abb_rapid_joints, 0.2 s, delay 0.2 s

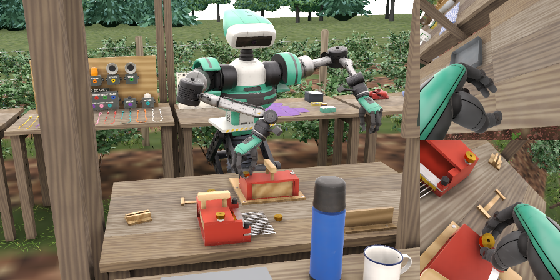R joints 95 36 -105 88 71 -107 147, 513 -242 937, 1 0 -100, -9 -100 0, 18, tips 14 31 124, 24 64 125, 6 63 125, -10 43 56, -22 42 51. L joints 32 103 -35 126 69 -49 46, 432 378 1009, 0 2 -100, -100 -8 0, 32, tips 15 -23 124, 24 -70 126, 6 -70 125, -10 -40 66, -21 -39 59. Torso joints 295. Base. Camera 1879 -912 1505, -90 35 -28, 37 93 -3
T_ROB_R: MoveAbsJ [95.1,35.8,-104.7,87.8,70.9,-106.5,146.5], vmax, fine, tool0;
T_ROB_R: g_MoveTo 17.7;
T_ROB_R: Set_thumb [13.6,30.7,124.1];
T_ROB_R: Set_index [24.1,63.7,125.4];
T_ROB_R: Set_middle [5.7,63.3,124.5];
T_ROB_R: Set_ring [-10.3,43.3,55.8];
T_ROB_R: Set_little [-22.1,41.5,50.8];
T_ROB_L: MoveAbsJ [31.7,102.9,-34.9,126.0,68.5,-49.2,45.6], vmax, fine, tool0;
T_ROB_L: g_MoveTo 31.9;
T_ROB_L: Set_thumb [15.0,-23.2,124.4];
T_ROB_L: Set_index [24.1,-70.2,125.8];
T_ROB_L: Set_middle [6.1,-69.9,125.0];
T_ROB_L: Set_ring [-10.0,-40.2,65.7];
T_ROB_L: Set_little [-21.1,-38.9,59.3];
Set_torso [295.0];
Set_base [0.0,0.0,0.0];

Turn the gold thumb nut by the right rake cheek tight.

T_ROB_R: MoveAbsJ [99.1,28.1,-112.1,72.8,89.6,-108.0,162.8], vmax, fine, tool0;
T_ROB_R: g_MoveTo 2.8;
T_ROB_R: Set_thumb [20.1,64.8,108.8];
T_ROB_R: Set_index [21.0,45.5,118.4];
T_ROB_R: Set_middle [5.4,48.4,117.6];
T_ROB_R: Set_ring [-10.4,43.5,55.7];
T_ROB_R: Set_little [-21.4,40.8,51.4];
T_ROB_L: MoveAbsJ [31.8,102.9,-34.8,126.1,68.7,-49.4,45.6], vmax, fine, tool0;
T_ROB_L: g_MoveTo 31.8;
T_ROB_L: Set_thumb [15.3,-22.6,124.3];
T_ROB_L: Set_index [24.1,-71.1,125.0];
T_ROB_L: Set_middle [6.1,-70.6,125.0];
T_ROB_L: Set_ring [-10.0,-40.4,65.4];
T_ROB_L: Set_little [-20.7,-38.9,59.2];
Set_torso [293.7];
Set_base [0.1,-0.1,0.0];
